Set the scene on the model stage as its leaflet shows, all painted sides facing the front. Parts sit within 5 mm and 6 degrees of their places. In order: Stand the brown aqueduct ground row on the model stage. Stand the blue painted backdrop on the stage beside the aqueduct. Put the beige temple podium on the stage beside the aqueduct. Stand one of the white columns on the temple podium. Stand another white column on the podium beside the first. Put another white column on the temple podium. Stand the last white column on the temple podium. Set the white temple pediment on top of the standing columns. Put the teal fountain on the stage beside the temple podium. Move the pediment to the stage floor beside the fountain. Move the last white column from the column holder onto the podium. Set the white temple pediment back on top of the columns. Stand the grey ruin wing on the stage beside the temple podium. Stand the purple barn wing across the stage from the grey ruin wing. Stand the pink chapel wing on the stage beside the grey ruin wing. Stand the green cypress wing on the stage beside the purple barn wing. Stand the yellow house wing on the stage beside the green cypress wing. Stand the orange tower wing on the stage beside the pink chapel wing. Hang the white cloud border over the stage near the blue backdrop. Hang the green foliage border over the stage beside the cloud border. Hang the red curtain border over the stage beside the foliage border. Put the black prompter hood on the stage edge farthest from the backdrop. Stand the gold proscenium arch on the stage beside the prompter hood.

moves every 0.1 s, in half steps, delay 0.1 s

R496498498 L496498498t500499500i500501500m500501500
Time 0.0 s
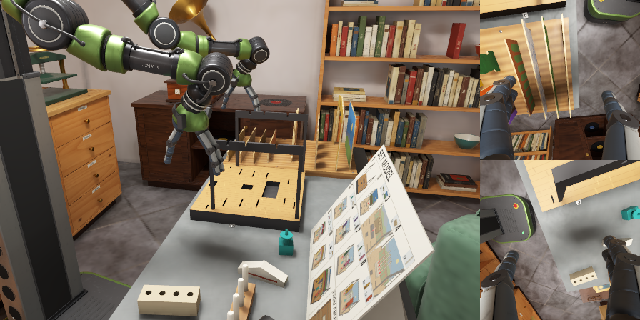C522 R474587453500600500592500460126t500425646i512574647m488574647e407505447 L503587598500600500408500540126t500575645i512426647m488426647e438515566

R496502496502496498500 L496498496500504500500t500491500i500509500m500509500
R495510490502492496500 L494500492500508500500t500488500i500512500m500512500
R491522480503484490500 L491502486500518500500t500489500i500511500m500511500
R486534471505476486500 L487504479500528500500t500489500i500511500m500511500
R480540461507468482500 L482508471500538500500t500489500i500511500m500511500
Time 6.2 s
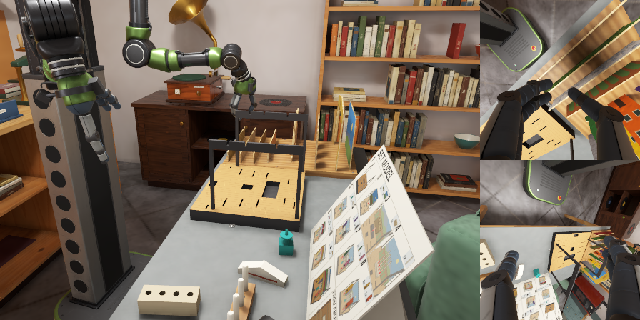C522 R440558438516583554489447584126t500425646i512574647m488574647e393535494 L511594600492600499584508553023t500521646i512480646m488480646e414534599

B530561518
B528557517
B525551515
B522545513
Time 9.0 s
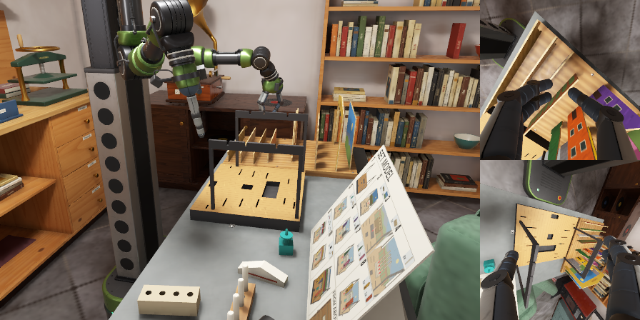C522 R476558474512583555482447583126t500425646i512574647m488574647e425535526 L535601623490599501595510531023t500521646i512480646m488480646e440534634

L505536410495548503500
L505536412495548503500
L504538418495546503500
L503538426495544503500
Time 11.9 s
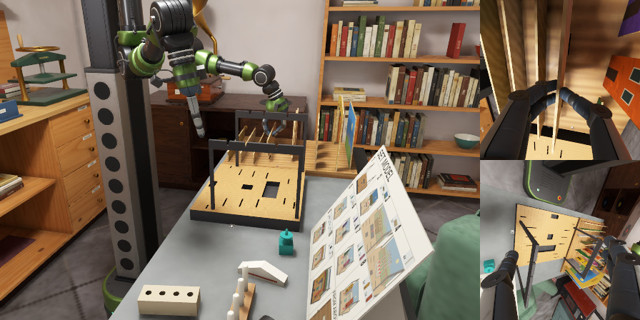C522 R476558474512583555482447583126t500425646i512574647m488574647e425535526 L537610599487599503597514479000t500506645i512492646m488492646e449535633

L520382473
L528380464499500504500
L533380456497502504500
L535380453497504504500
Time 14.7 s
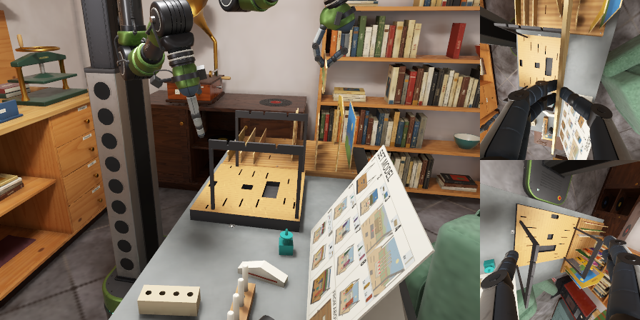C522 R476558473512583555482447583126t500425646i512574647m488574647e425535527 L563531504485598511597517483000t500507645i512492646m488492646e501486568

hold
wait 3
L499496506
hold
hold
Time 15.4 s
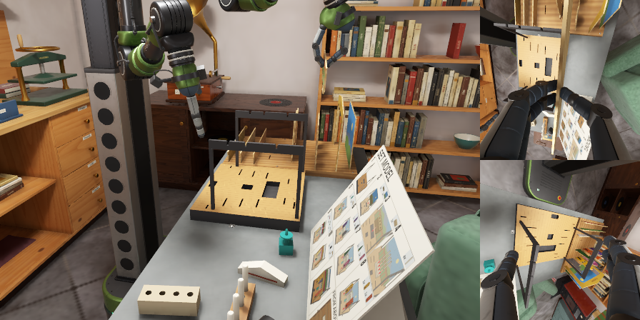C522 R476558473512583555482447583126t500425646i512574647m488574647e425535527 L564531504485598511597517483000t500507645i512492646m488492646e501486568

hold
hold
R498504502 L497504504
R497514504e500516498 L497514504t500476486e502512498
R497528504e502530498 L497528504e502526498
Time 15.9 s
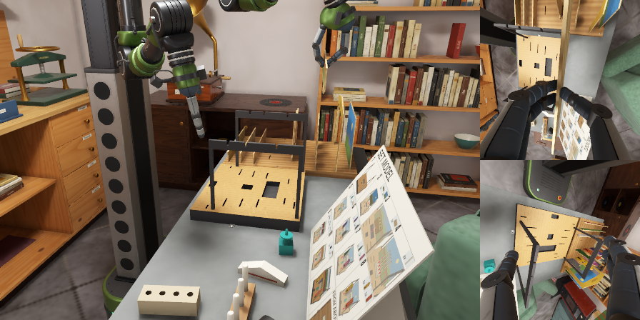C522 R476559473512583555482447583126t500425646i512574647m488574647e425535527 L564532504485598511597516483000t500507645i512492646m488492646e501487568

R497540504e503546496 L497540504e502542498
R500552502e500552498 L498550502e502548498
R500562502e500554500 L498562502e500552500
R498564502e500554502 L498562502e500552500
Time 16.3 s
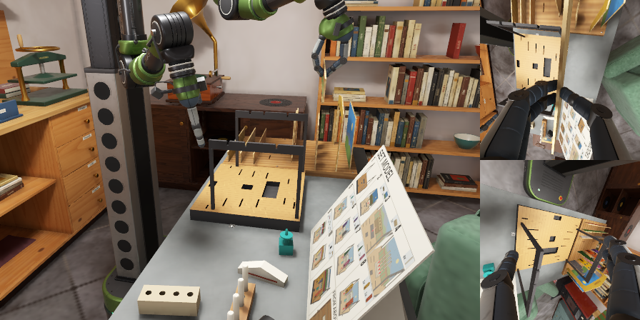C522 R476568473512583555482447583126t500425646i512574647m488574647e425543527 L564541504485598511597517483000t500507645i512492646m488492646e501495568

R497558504e500552500 L497558504e502552500
R497552504e500552498 L497550504e502550500
R497550504e500552498 L497550504e502550500
R498548502e503552496 L497548504e502548498
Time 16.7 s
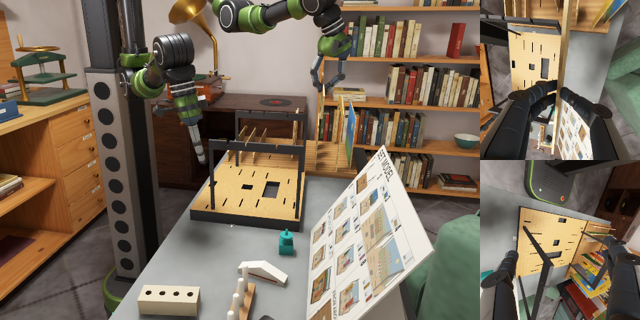C522 R476578474512583555482447583126t500425646i512574647m488574647e425552527 L563551504485598511597517483000t500507645i512492646m488492646e501504568

R498550502e503552496 L497550504e502548498
R500548502e503552496 L497548504e502548498
R500550502e503552496 L498548502e502548498
R500550502e502552498 L498548502e502548498
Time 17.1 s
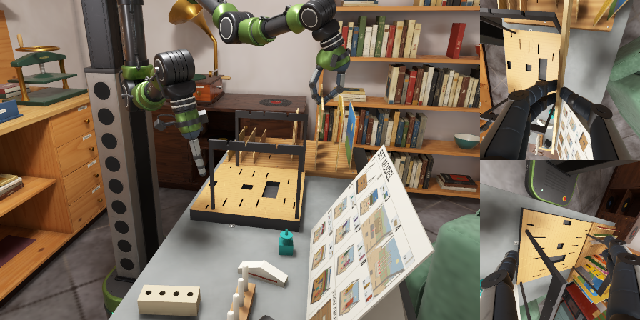C522 R476587473512583555482447583126t500425646i512574647m488574647e425561527 L563560504485598511597517483000t500507645i512492646m488492646e501513568

R498550502e502552498 L497550504e502548498
R498550502e500552498 L499550504e502548498
R497550504e500552498 L499550504e502548498
R499550504e500552498 L499550504e502548498
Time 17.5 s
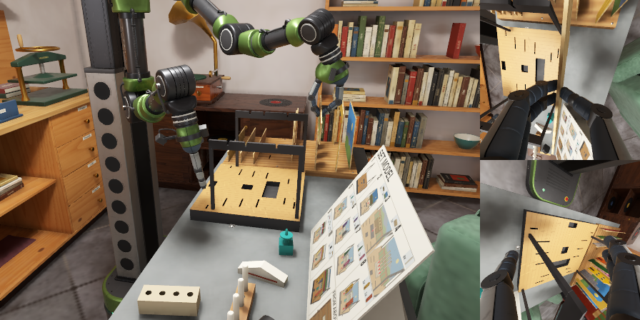C522 R476596473512583555482447583126t500425646i512574647m488574647e425570527 L564569504485598511597517483000t500507645i512492646m488492646e501522568

R499550504e500552498 L498550502e502548498
R498550502e503552496 L498548502e502548498
R498546502e503554496 L498546502e502548498
R498538502e505554493 L497538504e502548498
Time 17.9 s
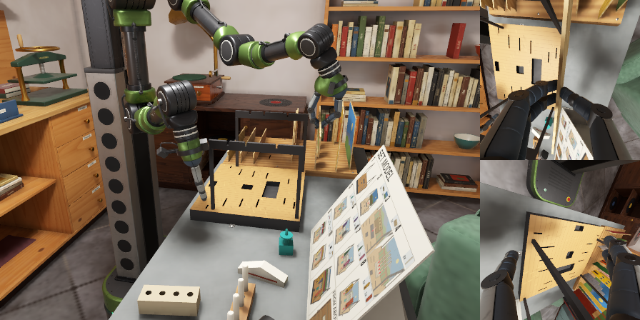C522 R476605473512583555482447583126t500425646i512574647m488574647e425579527 L564578504485598511597517483000t500507645i512492646m488492646e501531568

R500528502e503542492 L497526504e502538498
L497514504
hold
Lt500477487m500524486
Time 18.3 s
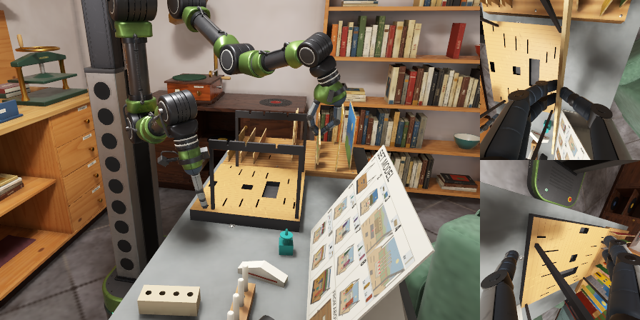C522 R476608473512583555482447583126t500425646i512574647m488574647e425585526 L564581504485598511597516483000t500507645i512492646m488492646e501537568

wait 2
R498500502
hold
R496500499 L490506499498500500500
R494502497 L481516495496502499500
L461536490492504501500
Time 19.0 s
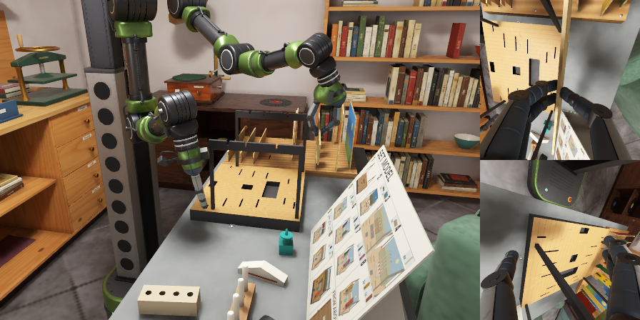C522 R476608473512583555482447583126t500425646i512574647m488574647e425585526 L563582504485598511597516483000t500507645i512492646m488492646e500538568

L445552488488506500500
L426568491488506500500
L416576494
L415580498494500499500i500524486
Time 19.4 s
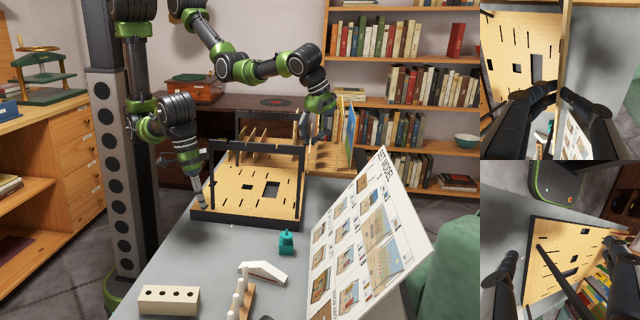C522 R476609473512583555482447583126t500425646i512574647m488574647e425585526 L553591501486599505596515478000t500507645i512492646m488492646e493549572

L423578501
L443574502498496502500
L467568503
L486554502
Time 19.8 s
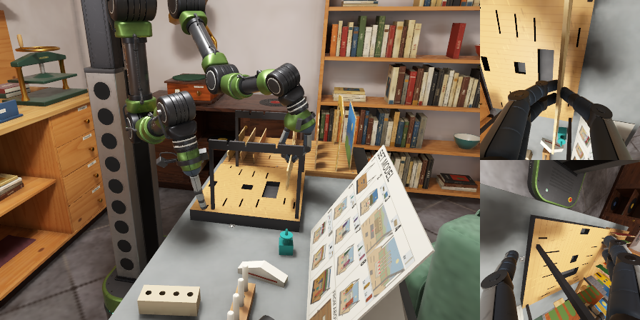C522 R476609473512583555482447583126t500425646i512574647m488574647e425585526 L541605501485599503597515479000t500507645i512492646m488492646e486556575

L495542503
L497522504
L499510504
hold
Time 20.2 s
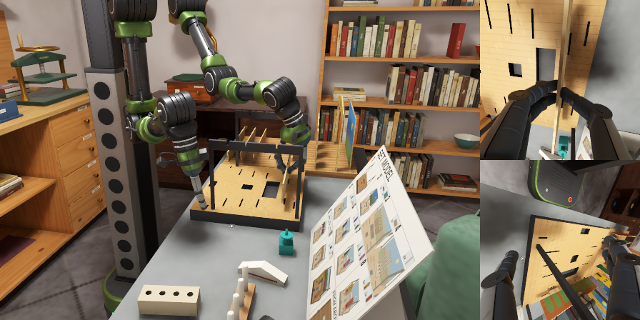C522 R476609473512583555482447583126t500425646i512574647m488574647e425585526 L540612501485599503597515480000t500507645i512492646m488492646e485557576

hold
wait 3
L500498500
hold
hold
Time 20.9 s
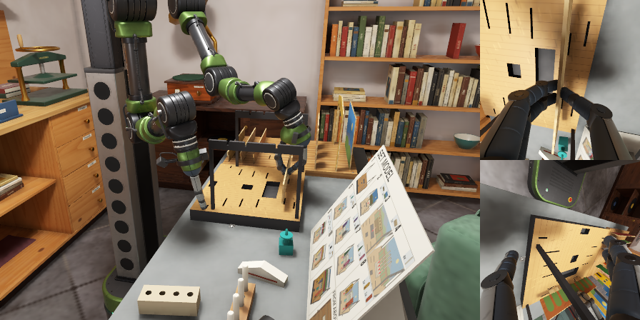C522 R476609473512583555482447583126t500425646i512574647m488574647e425585526 L541612501485599503597515480000t500507645i512492646m488492646e486557576

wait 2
L499500504500500498500
L499502504501500496500
L500504502
L500504502
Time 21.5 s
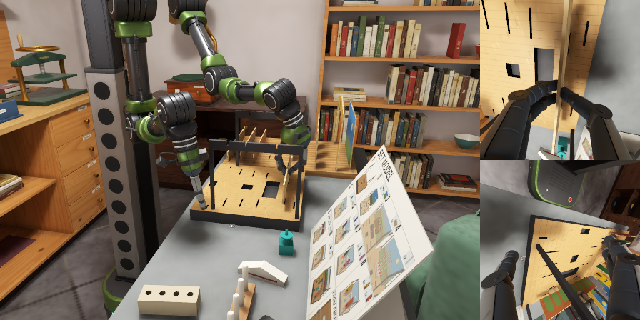C522 R476609473512583555482447583126t500425646i512574647m488574647e425585526 L541612501486599503597514480000t500507645i512492646m488492646e485557576

hold
L500502502
L498502502
L498502502t500477488
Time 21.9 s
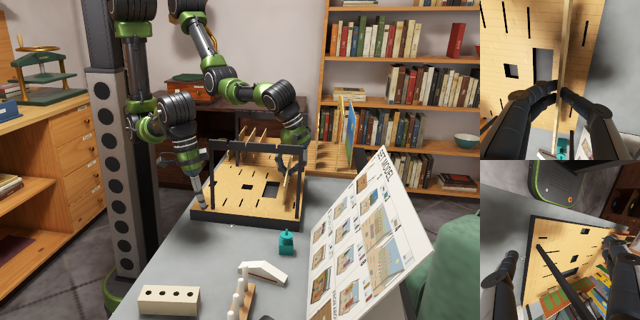C522 R476609473512583555482447583126t500425646i512574647m488574647e425585526 L541613501487599504597514480000t500507645i512492646m488492646e485557576

L498502502
hold
L497506504
L497510504
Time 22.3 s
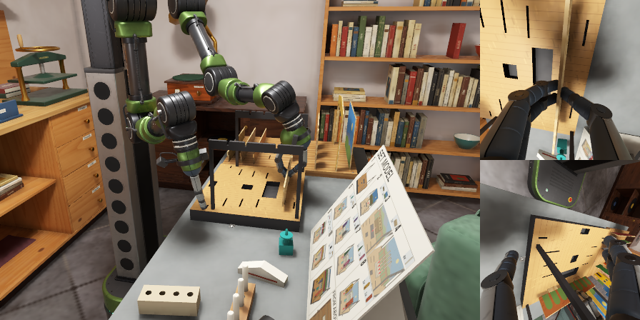C522 R476609473512583555482447583126t500425646i512574647m488574647e425585526 L541614501487599503597514480000t500507645i512492646m488493646e485557576

L498514502
L500494502
hold
hold
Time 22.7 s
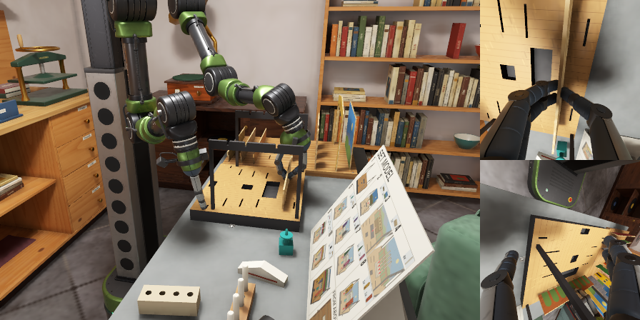C522 R476609473512583555482447583126t500425646i512574647m488574647e425585526 L541615501487599504597514480000t500507645i512492646m488493646e485557576

L497496504
hold
hold
L498492502
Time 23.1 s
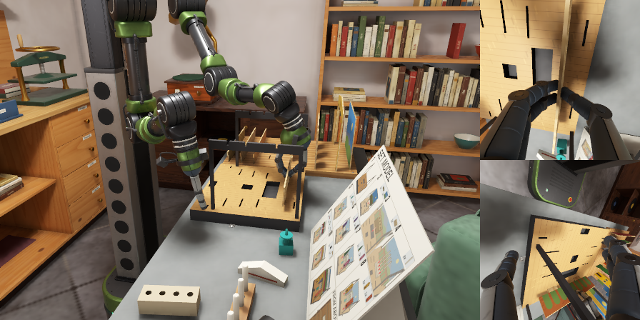C522 R476609473512583555482447583126t500425646i512574647m488574647e425585526 L541614501487599503597514480000t500507645i512492646m488493646e485557576

L498486502
L495484503496500497500
L495488505495500495500
L495496507
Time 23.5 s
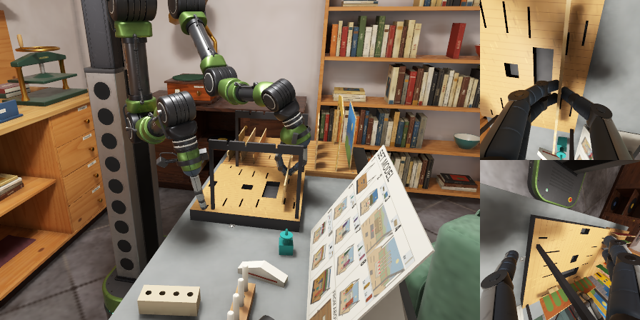C522 R476609473512583555482447583126t500425646i512574647m488574647e425585526 L541612501488599502597512480000t500507645i512493646m488493646e484558577

L497498506499500496500
hold
L498498502
hold
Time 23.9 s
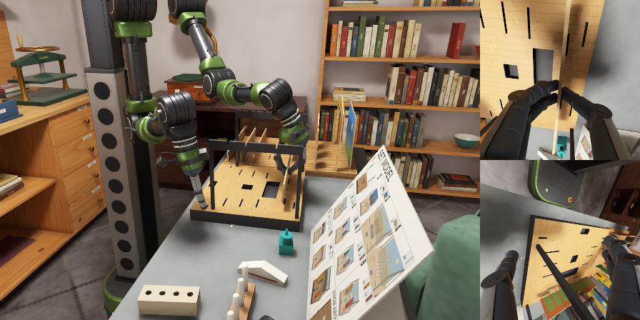C522 R476609473512583555482447583126t500425646i512574647m488574647e425585526 L541612501489599502597511480000t500507645i512493646m488493646e484559578

hold
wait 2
L500498500500500502500
hold
L500500500502500502500
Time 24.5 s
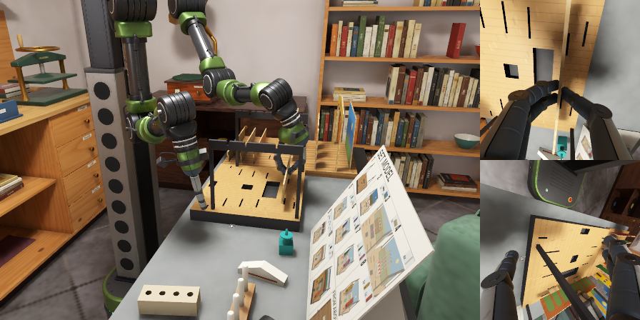C522 R476609473512583555482447583126t500425646i512574647m488574647e425585526 L541612501489599502597511480000t500507645i512493646m488493646e484559577

L498504502
L498504502
hold
L498500502
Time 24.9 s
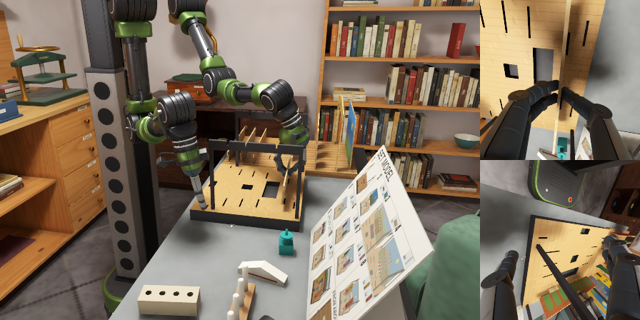C522 R476609473512583555482447583126t500425646i512574647m488574647e425585526 L541613501488599503597512480000t500507645i512493646m488493646e484558577

L500502502
hold
L500504502
L498506502
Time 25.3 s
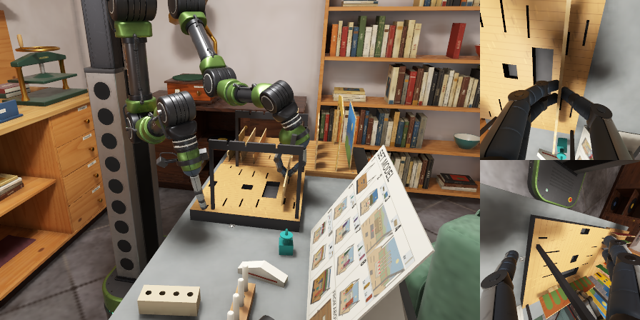C522 R476609473512583555482447583126t500425646i512574647m488574647e425585526 L541614501488599502597512480000t500507645i512493646m488493646e484558577

L498510502
L498498502
hold
hold
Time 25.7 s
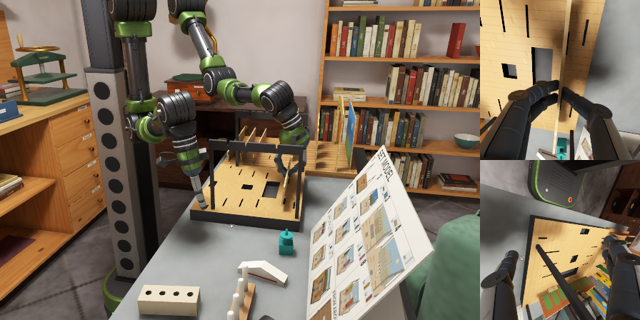C522 R476609473512583555482447583126t500425646i512574647m488574647e425585526 L541614501488599502597512480000t500507645i512493645m488493645e484558576

hold
L497498504
hold
hold
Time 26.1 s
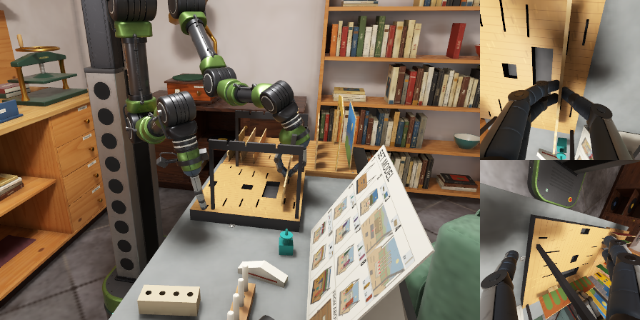C522 R476609473512583555482447583126t500425646i512574647m488574647e425585526 L541614501488599502597512480000t500508645i512493645m488493645e484558577

L497494504
L498488502
L498486502498500498500
L497490504497500495500
L497494506497500492500
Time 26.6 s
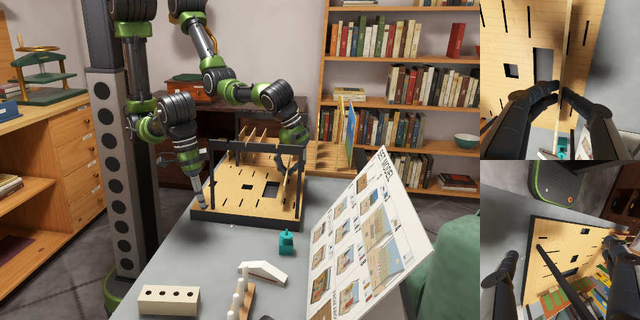C522 R476609473512583555482447583126t500425646i512574647m488574647e425585526 L541612501489599502597511480000t500508645i512493645m488493645e484559577

L497496506497500492500
hold
L498498502499500496500
hold
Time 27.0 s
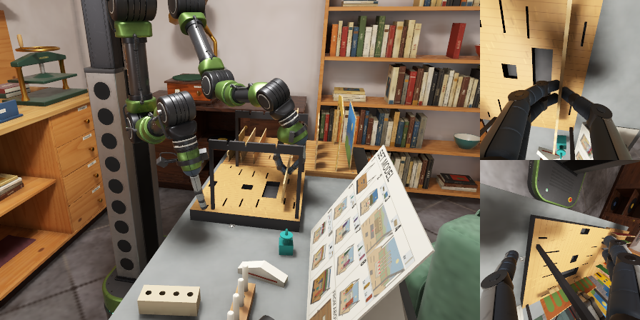C522 R476609473512583555482447583126t500425646i512574647m488574647e425585526 L541612501493600501598507480000t500508645i512493645m488493645e482560578

hold
hold
hold
L498500502
L500502502502500498500
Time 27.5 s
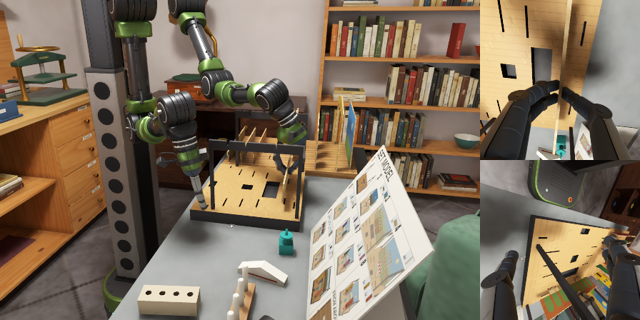C522 R476609473512583555482447583126t500425646i512574647m488574647e425585526 L540612501494600501598506480000t500508645i512493645m488493645e482561578

L500504502
hold
L498502502
L498502502
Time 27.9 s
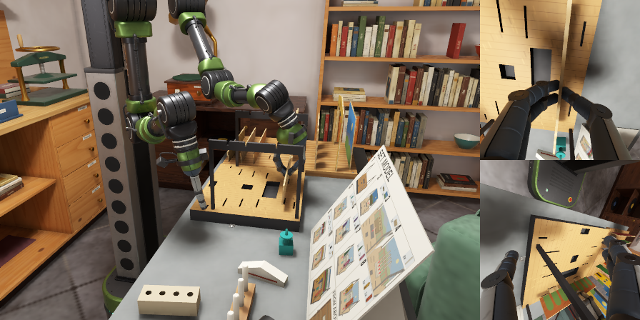C522 R476609473512583555482447583126t500425646i512574647m488574647e425585526 L541613501494600502598506480000t500508645i512493645m488493645e482560578

hold
L500502502
L500502502
L500504502
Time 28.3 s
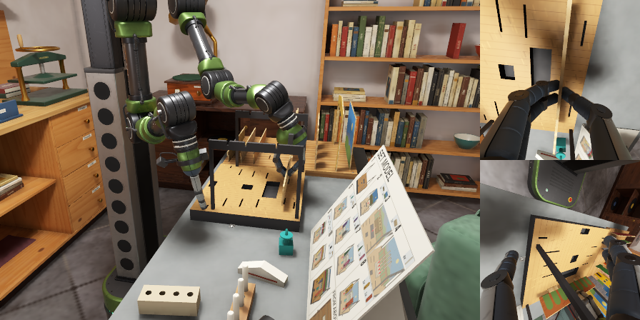C522 R476609473512583555482447583126t500425646i512574647m488574647e425585526 L541614501494600502598506480000t500508645i512493645m488493645e482560578

L498506502
L497510504
L498498502
hold
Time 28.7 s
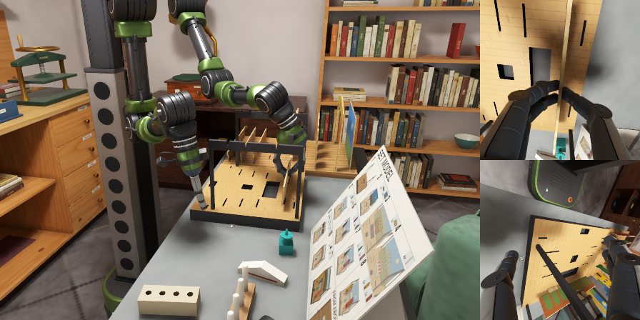C522 R476609473512583555482447583126t500425646i512574647m488574647e425585526 L541614501494600501598506480000t500508645i512493645m488493645e482560578

hold
hold
hold
hold
